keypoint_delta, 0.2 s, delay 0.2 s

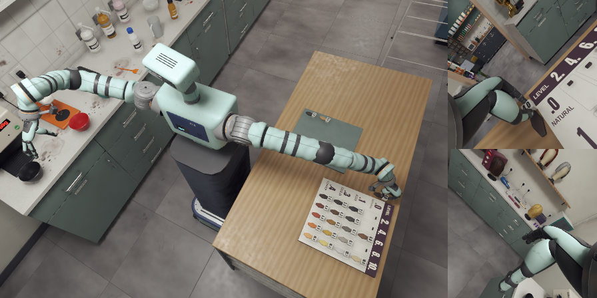R -745 784 514, 0 100 0, -48 0 -88, 81, tips 13 -10 103, 18 89 104, 3 90 105. L 582 1261 434, -6 100 2, -87 -6 49, 6, tips 13 -26 104, 13 -52 105, 5 -37 53. Base. Camera 2213, -10 86 50, 99 12 0

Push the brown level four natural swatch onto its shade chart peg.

R500500499 L460502401505501495495500501t501488496i502511497m500500500 B500500500
